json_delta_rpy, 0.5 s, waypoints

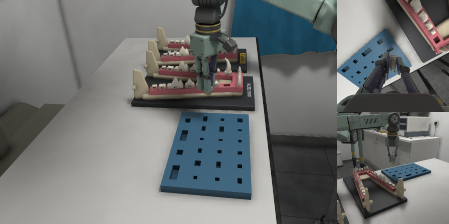R 639 146 131, 1 0 -100, -63 -78 -1, 17. Camera 599 960 538, 16 -84 -52, -99 -15 -7

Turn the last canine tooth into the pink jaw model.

{"arm": {"position": {"x": -47.4, "y": -122.2, "z": 0.7}, "rotation": {"roll": -0.4, "pitch": 0.7, "yaw": 39.2}, "grip": 0.10}}
